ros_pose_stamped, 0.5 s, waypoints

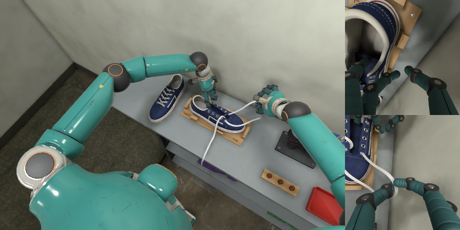R 631 -141 953, 49 44 -75, 81 9 58, 14, tips 0 -17 146, 12 -8 134, -12 37 146. L 610 45 864, 13 -28 -95, 93 37 2, 38, tips 0 12 145, 12 -73 146, -12 -12 146. Base. Camera 144 -131 1693, 31 31 -90, 54 -84 -10
right_pose: {position: {x: 0.6309, y: -0.1407, z: 0.9528}, orientation: {x: 0.577, y: 0.737, z: 0.347, w: 0.061}}
right_gripper: {position: 0.0144}
right_thumb: {thumb_x: 0.0000, thumb_y: -0.0166, thumb_z: 0.1458}
right_index: {index_x: 0.0115, index_y: -0.0077, index_z: 0.1337}
right_middle: {middle_x: -0.0115, middle_y: 0.0374, middle_z: 0.1465}
left_pose: {position: {x: 0.6099, y: 0.0451, z: 0.8640}, orientation: {x: 0.557, y: 0.816, z: -0.080, w: 0.135}}
left_gripper: {position: 0.0375}
left_thumb: {thumb_x: 0.0000, thumb_y: 0.0124, thumb_z: 0.1453}
left_index: {index_x: 0.0115, index_y: -0.0728, index_z: 0.1462}
left_middle: {middle_x: -0.0115, middle_y: -0.0116, middle_z: 0.1463}
base: {forward: 0.0000, left: 0.0000, turn_left: 0.000}

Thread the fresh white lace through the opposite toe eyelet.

right_pose: {position: {x: 0.6302, y: -0.1507, z: 0.9528}, orientation: {x: 0.698, y: 0.662, z: 0.268, w: 0.058}}
right_gripper: {position: 0.0133}
right_thumb: {thumb_x: 0.0000, thumb_y: -0.0157, thumb_z: 0.1456}
right_index: {index_x: 0.0115, index_y: -0.0084, index_z: 0.1332}
right_middle: {middle_x: -0.0115, middle_y: 0.0380, middle_z: 0.1465}
left_pose: {position: {x: 0.6095, y: 0.0449, z: 0.8629}, orientation: {x: 0.554, y: 0.818, z: -0.080, w: 0.134}}
left_gripper: {position: 0.0378}
left_thumb: {thumb_x: 0.0000, thumb_y: 0.0127, thumb_z: 0.1458}
left_index: {index_x: 0.0115, index_y: -0.0717, index_z: 0.1473}
left_middle: {middle_x: -0.0115, middle_y: -0.0118, middle_z: 0.1464}
base: {forward: 0.0002, left: -0.0002, turn_left: 0.000}
